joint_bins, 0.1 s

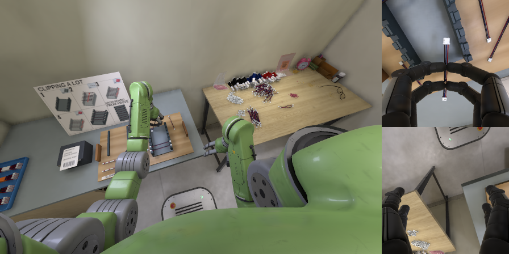R joints 5 -66 72 116 109 159 31, 282 -219 112, 9 -3 -100, 29 96 0, 126, tips 18 -79 144, 18 78 144, -18 78 144, -18 -78 144. L joints -13 13 45 54 121 147 23, 566 83 70, 0 0 -100, 37 93 0, 0, tips 18 8 130, 18 -7 131, -18 -8 131, -18 8 130. Torso joints 675. Base. Camera 99 -18 708, 51 -14 -85, -25 -97 0

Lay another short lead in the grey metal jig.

128 128 128 128 128 128 128 255 128 128 128 128 128 128 128 128 128 128 128 128 127 124 129 133 124 133 140 0 128 128 128 128 128 128 128 128 128 128 128 128 128 128 128 128
